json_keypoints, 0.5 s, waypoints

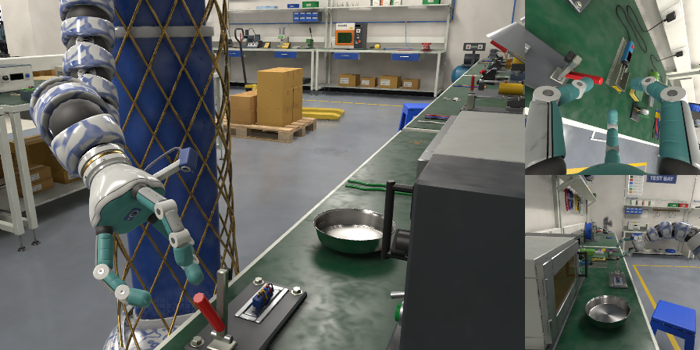R 960 -120 953, 75 36 -56, 63 -66 42, 60, tips 0 -40 146, 32 18 146, -32 18 146. Camera 1428 -164 1209, -91 29 -30, 30 95 -1
{"arm": {"points": [870.8, -163.1, 1020.5, 935.2, -93.6, 936.7, 985.6, -146.1, 970.1], "thumb": [0.0, -39.6, 145.9], "index": [32.4, 18.4, 145.6], "middle": [-32.4, 18.4, 145.6]}}

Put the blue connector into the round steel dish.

{"arm": {"points": [808.2, -121.3, 999.7, 858.1, -43.3, 912.7, 919.3, -88.9, 947.1], "thumb": [0.0, -38.9, 145.7], "index": [34.2, 20.6, 146.8], "middle": [-34.2, 20.6, 146.8]}}
